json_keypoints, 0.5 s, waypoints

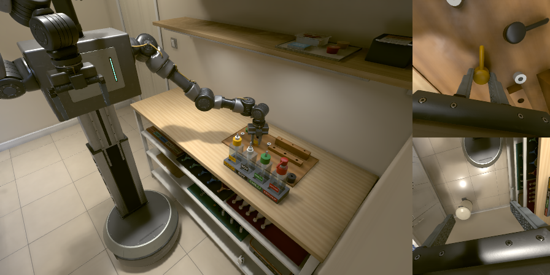R 373 -103 510, 0 0 -100, 0 100 0, 110. L 487 646 33, 0 0 -100, 69 73 0, 29. Base. Camera 1028 -198 819, -60 51 -61, 66 75 -2
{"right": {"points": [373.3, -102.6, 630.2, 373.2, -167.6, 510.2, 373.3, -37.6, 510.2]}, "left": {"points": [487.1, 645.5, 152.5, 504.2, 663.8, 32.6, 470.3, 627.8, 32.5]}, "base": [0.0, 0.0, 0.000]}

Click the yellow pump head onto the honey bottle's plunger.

{"right": {"points": [373.1, -103.1, 630.2, 373.0, -168.1, 510.2, 373.1, -38.1, 510.2]}, "left": {"points": [570.2, 616.2, 216.6, 579.2, 643.6, 98.3, 572.5, 603.8, 95.5]}}
